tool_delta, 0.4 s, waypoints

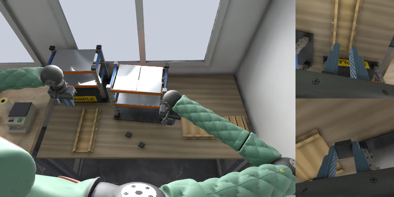R 91 940 528, 0 100 1, -98 0 22, 28. L -417 794 556, 0 100 0, -99 0 12, 19. Base. Camera 1107, -2 81 59, 100 3 0

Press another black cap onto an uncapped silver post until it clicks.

R477534358500500493472 L500500500500500500500 B500500500
